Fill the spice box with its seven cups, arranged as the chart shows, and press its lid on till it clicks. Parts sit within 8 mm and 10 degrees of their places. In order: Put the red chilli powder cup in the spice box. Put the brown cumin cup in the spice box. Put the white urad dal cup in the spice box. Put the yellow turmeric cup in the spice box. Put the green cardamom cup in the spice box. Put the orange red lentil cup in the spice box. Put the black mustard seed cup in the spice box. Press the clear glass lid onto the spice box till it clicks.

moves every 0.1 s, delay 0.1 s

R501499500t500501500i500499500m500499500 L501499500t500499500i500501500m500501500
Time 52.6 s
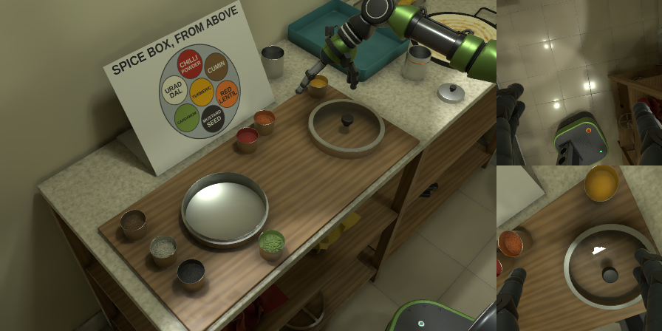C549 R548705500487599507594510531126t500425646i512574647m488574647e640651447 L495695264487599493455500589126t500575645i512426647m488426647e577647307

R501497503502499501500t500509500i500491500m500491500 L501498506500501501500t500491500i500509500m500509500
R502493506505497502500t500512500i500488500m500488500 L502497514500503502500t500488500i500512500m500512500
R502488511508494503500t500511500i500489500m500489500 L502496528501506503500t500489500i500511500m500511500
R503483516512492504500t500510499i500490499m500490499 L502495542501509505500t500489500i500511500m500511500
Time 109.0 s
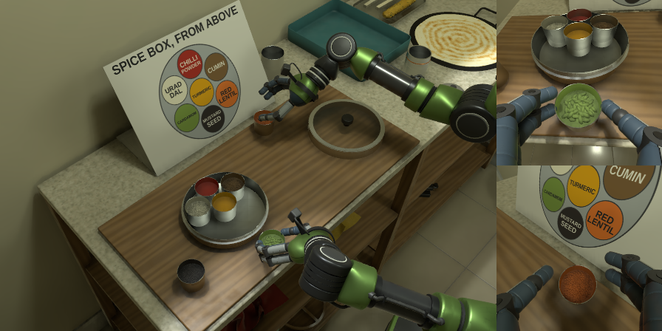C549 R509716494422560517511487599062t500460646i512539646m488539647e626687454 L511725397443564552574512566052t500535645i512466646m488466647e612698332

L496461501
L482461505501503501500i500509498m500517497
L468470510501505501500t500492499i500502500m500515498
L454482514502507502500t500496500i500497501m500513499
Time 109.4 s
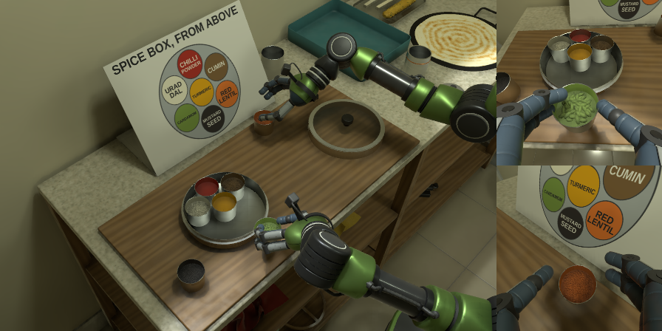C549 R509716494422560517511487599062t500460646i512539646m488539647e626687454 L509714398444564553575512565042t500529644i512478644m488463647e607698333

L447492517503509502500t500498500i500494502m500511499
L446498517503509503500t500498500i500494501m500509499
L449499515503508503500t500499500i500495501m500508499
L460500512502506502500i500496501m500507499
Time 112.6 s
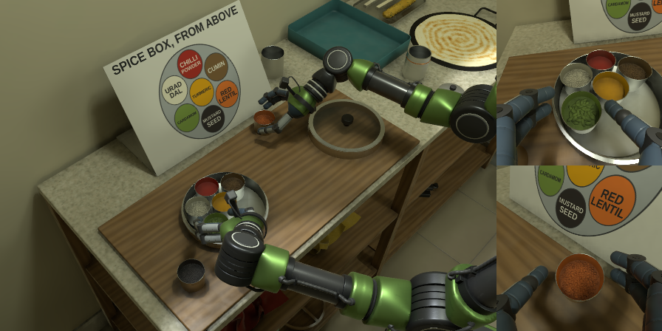C549 R508726494422560517511487599075t500453646i512545646m488545647e626687454 L480718406450559563584513553062t500540645i512462646m488459647e577692341

L481492453498487498500
L477503445498485498500
L477507445498485498500
L482506455498488498500
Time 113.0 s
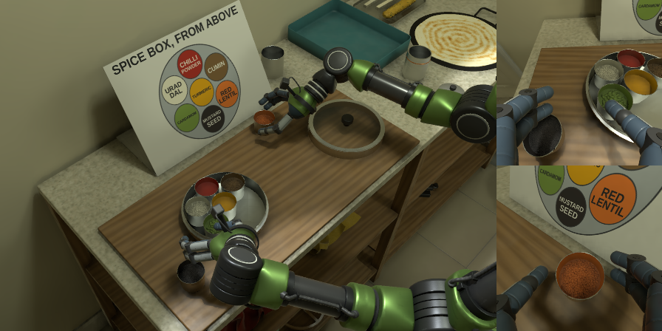C549 R508726493422560517511487599075t500453646i512545646m488545647e626687453 L473715391443562554575512565062t500540645i512461647m488460647e576692338

L487505467499491499500
L493502481
hold
L500499498499499500500
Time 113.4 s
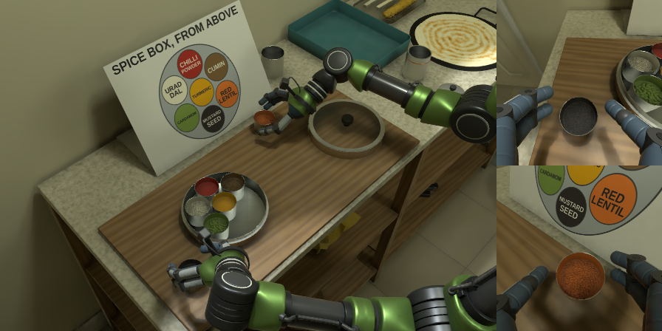C549 R508726493422560517511487599075t500453646i512545646m488545647e626687453 L468717380439563548569512572062t500540645i512461647m488460647e575692335

hold
hold
R501500500t500504500i500495500m500496500
Rt500512500i500488500m500488500
Ri500488500
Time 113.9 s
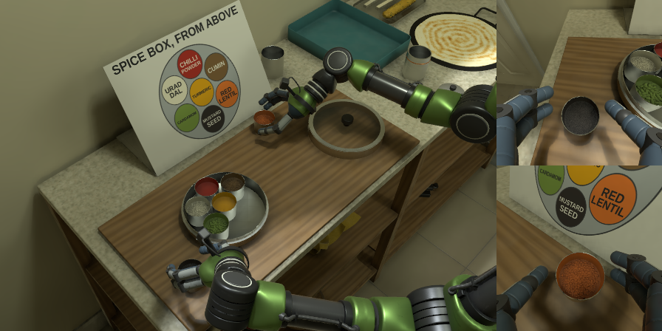C549 R508726494422560517511487599075t500453646i512545646m488545647e626687453 L468717379439563547568512572062t500540645i512461647m488460647e575692335

Rt500501500i500499500m500499500
Rt500506499i500495500m500495499
R501498500t500513497i500490498m500490498
R501492500t500521495i500483497m500484497
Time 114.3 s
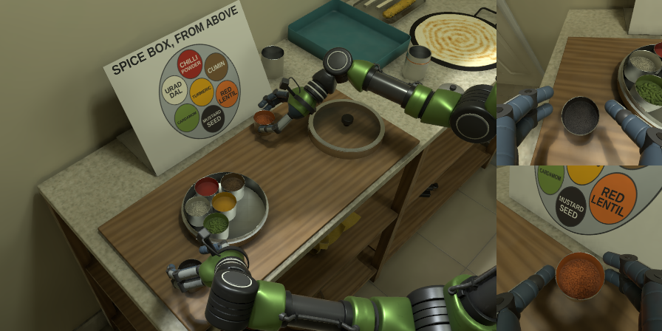C549 R508727494422560517511487599058t500462646i512537646m488537647e626687453 L468717379439563547568512572062t500540645i512461647m488460647e575692335

R501482499m500485498
R501468498t500515497i500490499m500481497
R500459493t500509499i500498501m500484498
R498459480t500504500i500503501m500486498
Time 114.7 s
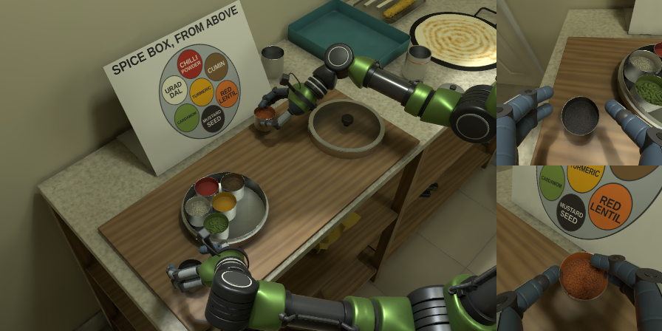C549 R508722493422560517511487599041t500471644i512521644m488538647e626687453 L468717379439563547568512572062t500540645i512461647m488460647e575692335

R496465464t500502500i500506501m500488498
R495476449t500501500i500507501m500490499
R494484441t500501500i500506501m500492499
R494491438t500501500m500493499
